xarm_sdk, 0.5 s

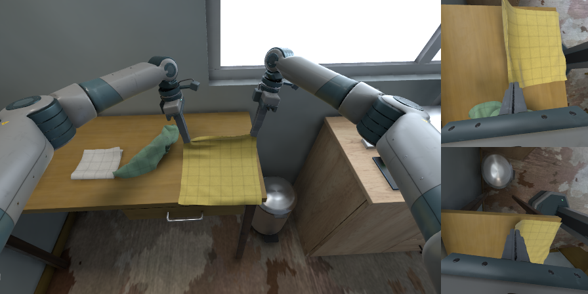R 690 -156 922, -24 22 -95, -97 0 24, 2. L 687 94 905, -21 -17 -96, -98 0 22, 2. Base. Head -3 49. Camera 136 -4 1487, 65 -3 -76, -5 -100 0
right.set_servo_cartesian([690.5, -156.4, 921.9, 165.5, 12.5, -93.4])
right.set_gripper_position(12)
left.set_servo_cartesian([686.7, 93.7, 905.0, 167.3, -9.5, -87.6])
left.set_gripper_position(11)
base.move(0.0, 0.0, 0.0)
head.move(-2.9, 48.8)

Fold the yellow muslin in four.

right.set_servo_cartesian([639.1, -153.8, 946.0, 179.3, 10.3, -90.3])
right.set_gripper_position(0)
left.set_servo_cartesian([642.3, 95.3, 927.4, 179.9, -9.4, -89.7])
left.set_gripper_position(0)
base.move(-0.2, 0.0, 0.0)
